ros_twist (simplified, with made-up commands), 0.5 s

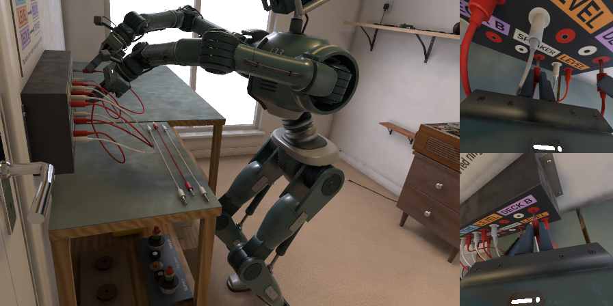R 617 -220 220, 71 22 -67, 0 -95 -31, 12. L 619 -126 150, 71 -22 -67, 0 -95 31, 12. Base. Camera 647 913 448, -40 -82 -41, -91 39 11

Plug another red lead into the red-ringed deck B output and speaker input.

right_twist: {linear: {x: 0.060, y: 0.000, z: 0.000}, angular: {x: 0.00, y: 0.00, z: 0.00}}
right_gripper: {position: 0.000}
left_twist: {linear: {x: 0.059, y: 0.000, z: 0.001}, angular: {x: 0.00, y: 0.00, z: 0.00}}
left_gripper: {position: 0.000}
cmd_vel: {linear: {x: -0.002, y: 0.000}, angular: {z: -0.001}}
